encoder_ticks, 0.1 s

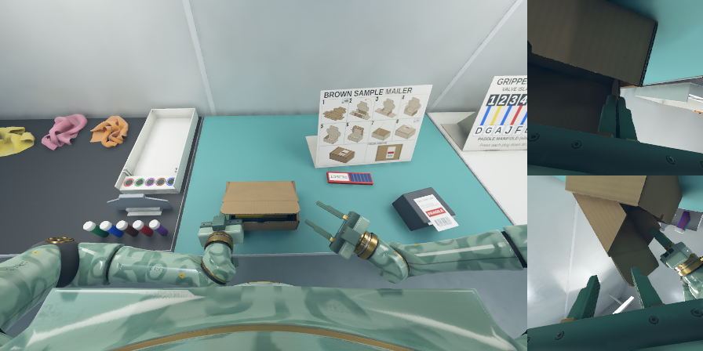R joints 54 56 -126 108 -92 -66 144, 317 -138 172, 57 82 4, -71 52 -47, 47. L joints 32 32 -99 113 -4 -108 142, 361 115 107, 91 4 -42, -7 100 -7, 2. Torso joints 490. Base. Head 0 55. Camera 97 0 667, 57 0 -82, 0 -100 0
2666,2687,619,3279,1004,1295,3683,47,2418,2416,926,3334,2003,816,3659,2,490,0,0,2048,2049,2674

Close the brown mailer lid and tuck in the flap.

2737,2682,596,3208,790,1309,3797,47,2415,2412,933,3330,2014,810,3655,0,490,0,0,2048,2050,2673
